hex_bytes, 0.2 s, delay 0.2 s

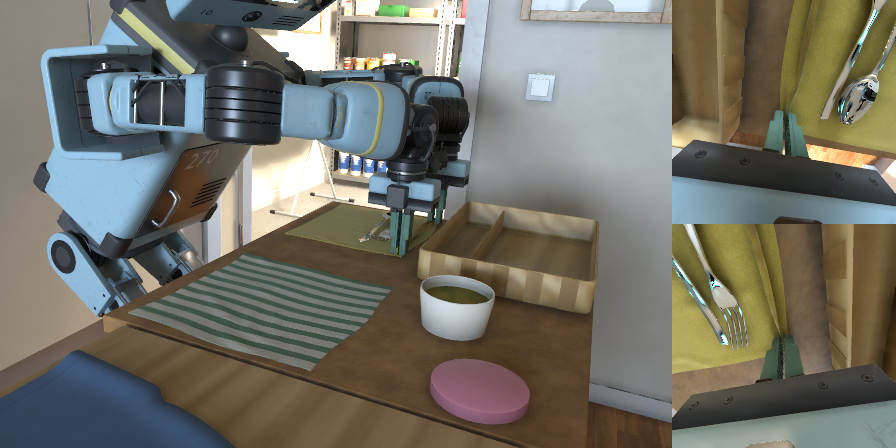R 125 315 917, 0 100 0, 90 0 -43, 5. L 220 315 1116, 0 100 -1, -90 0 43, 5. Base. Camera 1129, 1 29 96, 100 -5 0

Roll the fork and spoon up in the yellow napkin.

8017FF8007F07F57FFFFF7FF80180081180D7FEFFF800800800
